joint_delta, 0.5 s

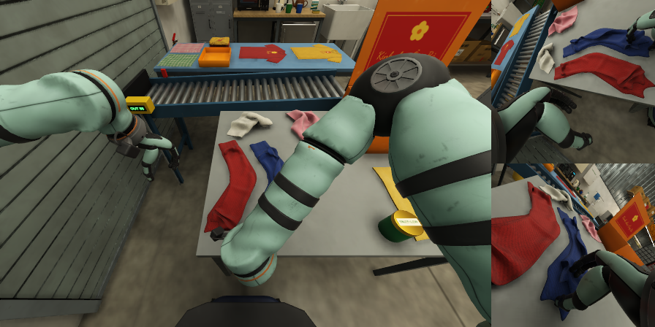R joints 123 20 -113 130 -149 111 -48, 381 -50 16, 11 -6 -99, 87 -49 12, 47, tips 13 10 105, 18 69 105, 4 69 106. L joints 94 82 -66 123 119 -90 62, 457 207 150, -29 17 -94, -81 47 34, 50, tips 13 -8 104, 17 -70 105, 3 -71 105. Torso joints 150. Base. Head 0 36. Camera 211 2 475, 64 0 -77, 0 -100 0

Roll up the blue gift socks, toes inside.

R488529505503504471486501t500499499i500500500 L500500500500500500499499t500500500i500500500m500500500
